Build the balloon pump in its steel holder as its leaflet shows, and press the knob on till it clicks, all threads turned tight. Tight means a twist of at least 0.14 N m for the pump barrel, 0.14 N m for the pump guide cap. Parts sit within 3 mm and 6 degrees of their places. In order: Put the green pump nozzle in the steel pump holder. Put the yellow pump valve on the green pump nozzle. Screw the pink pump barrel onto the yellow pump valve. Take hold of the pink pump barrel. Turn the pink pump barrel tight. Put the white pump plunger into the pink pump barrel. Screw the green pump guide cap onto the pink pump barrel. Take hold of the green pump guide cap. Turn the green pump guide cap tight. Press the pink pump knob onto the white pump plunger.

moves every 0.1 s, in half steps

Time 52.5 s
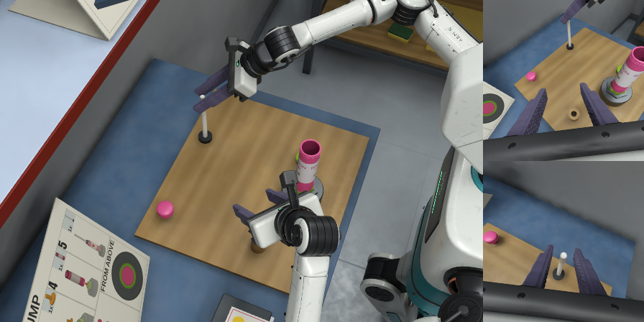C557 R472770469431572501502500600040e589714495 L504756393466571562588500548064e523761298

hold
hold
R500498500500502500468
hold
hold
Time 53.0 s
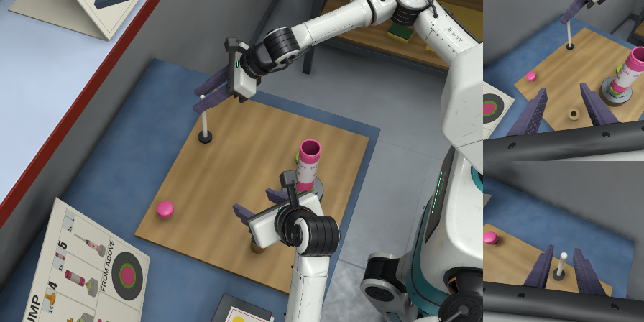C557 R472770469431572501503500600028e588714495 L504756393466571562588500548064e523761298

R500500500
hold
hold
R500500500500500500496
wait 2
R500476498500496500500
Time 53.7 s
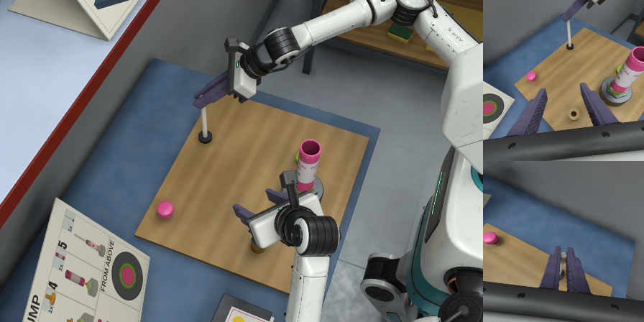C557 R472770469431572501502500600011e588714495 L504756393466571562588500548064e524761298

R502448498500492500500
R509422494500488500500
R518408486500486500500
R530404478500486500500e523460502
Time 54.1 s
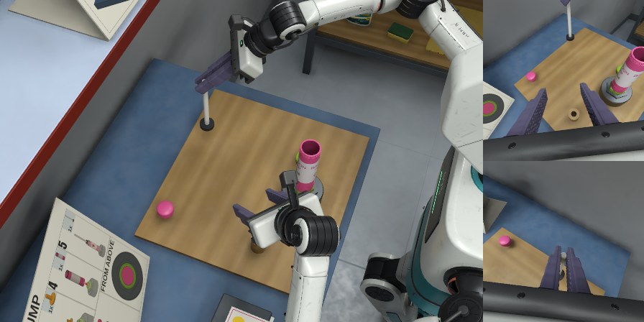C557 R475752466431572495493500600011e591709495 L504756393466571562588500548064e524761298

R541410469500486500500
R551420461500486500500
R560430455500486500500
R567440450500486498500
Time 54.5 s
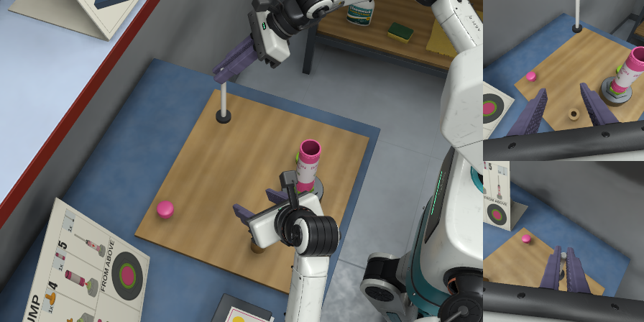C557 R487735457431571488483500598011e599702497 L504756393466571562588500548064e523761298

R573448447500484498500
R575454444500484498500
R577456444500486500500e536478507
R577456444500486500500e533478504
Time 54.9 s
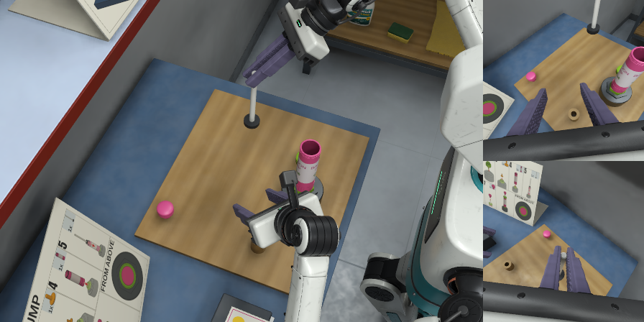C557 R503724445433571481472499596011e607698499 L504756393466571562588500548064e523761298

R576454442500484498500e529480502
R577456444500484498500
R577456444500484498500
R573458445500486498500
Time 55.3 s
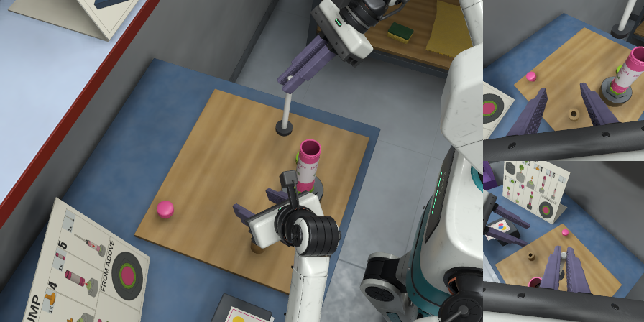C557 R520714432436572473461499592011e613694499 L504756393466571562588500548064e524761298

R567462450500488498500
R555476458500488498500
R541494469498490500500
R525518483498492500500
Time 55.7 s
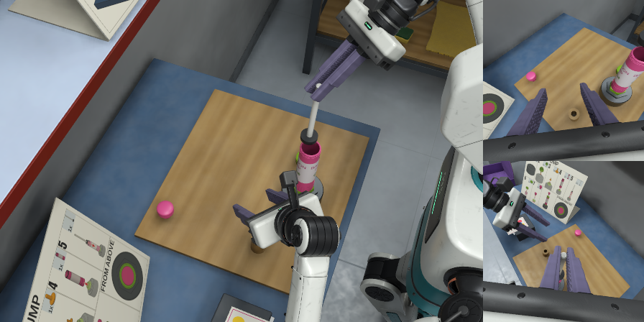C557 R531710424438572468454500589011e616692499 L504756393466571562588500548064e524761298

R511532492500494500500e510510508
R502524498
hold
hold
hold
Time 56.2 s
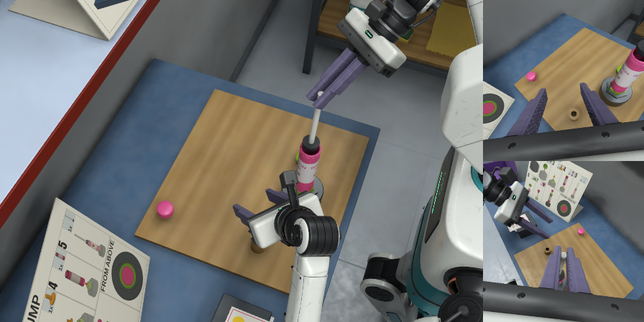C557 R532714424439572467452500588011e617693500 L504756393466571562588500548064e523761298

R500502500
R500504498
R500506498500500498500
R500508500
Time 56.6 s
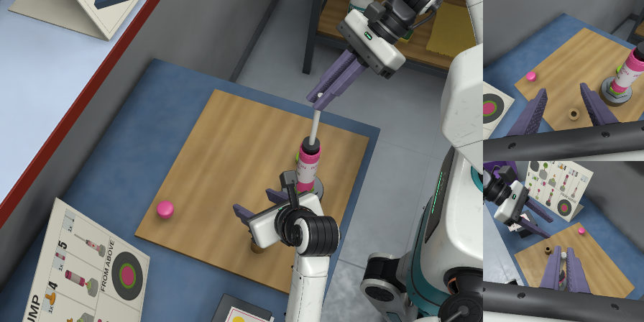C557 R532715423439572467452500588011e617693500 L504756393466571562588500548064e523761298

R500508500
R500508500
R500510500
R500510500
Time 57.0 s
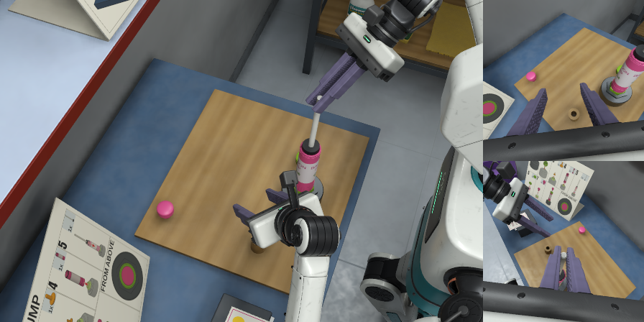C557 R532717423439572467452500588011e617694501 L504756393466571562588500548064e523761298

R500506500
hold
hold
R500522502
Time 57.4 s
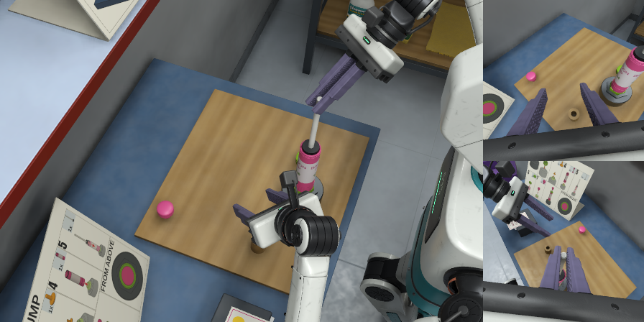C557 R531718423439572467452500588011e617694501 L504756393466571562588500548064e523761298

R500544502
R500560500
R500568500
R500572500
